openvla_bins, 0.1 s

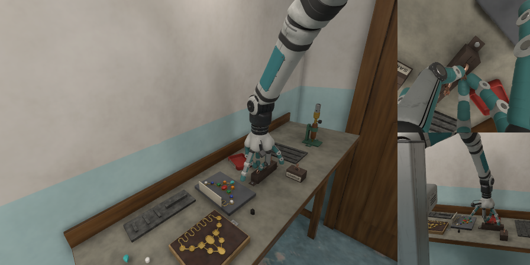R 234 130 743, 11 89 43, -43 -35 83, 7, tips 0 -11 146, 100 -32 140, 7 9 147, -7 10 147, -90 -29 145. Base. Camera 501, -9 -91 -40

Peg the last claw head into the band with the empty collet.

128 128 128 128 128 128 13 128 127 129 128 128 128 128 129 129 128 129 128 128 128 128 128 128 128
